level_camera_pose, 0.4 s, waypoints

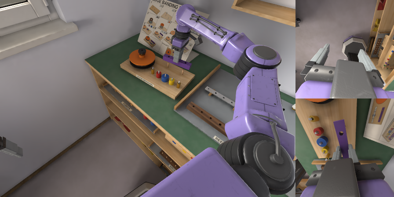R 159 463 630, 0 100 0, 56 0 83, 25. L -432 431 104, 0 100 0, 85 0 52, 94. Base. Head -31 52. Camera 1381, 0 79 61, 100 0 0
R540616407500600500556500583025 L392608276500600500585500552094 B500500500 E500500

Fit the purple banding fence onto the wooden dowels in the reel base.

R540619409500600500564500577000 E499500
